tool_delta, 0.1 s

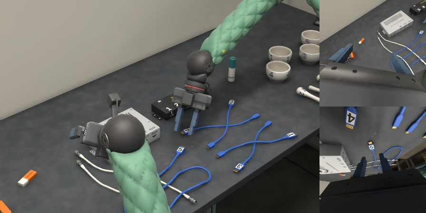R 65 1002 1321, -25 82 -52, 90 0 -44, 37. L -161 799 1008, -38 62 69, 89 43 10, 110. Camera 1875, -1 57 82, 100 1 0

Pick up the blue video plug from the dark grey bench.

R501500504499500499500 L500500499500500500500
